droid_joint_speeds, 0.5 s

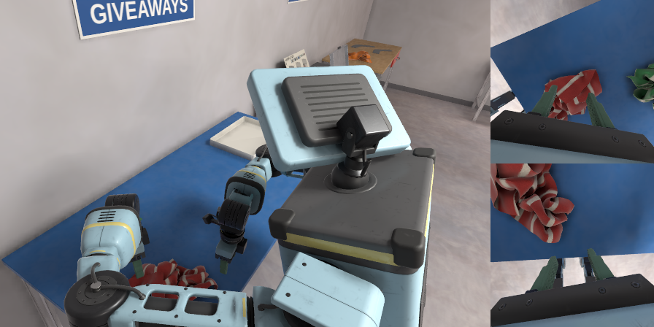R joints 91 11 -91 115 70 -96 92, 328 10 914, 6 -4 -100, 18 -98 5, 57. L joints 105 32 -97 84 92 -84 -69, 528 183 935, -8 1 -100, 86 -51 -8, 56. Torso joints 472. Base. Camera 19 555 1694, 38 -74 -56, -86 -50 8

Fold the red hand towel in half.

[-0.05, -0.07, 0.01, -0.09, -0.08, -0.07, 0.42, 0.52, -0.01, -0.07, -0.02, -0.05, 0.05, -0.01, -0.57, 0.52, 0.001, 0.000, 0.000, 0.000]
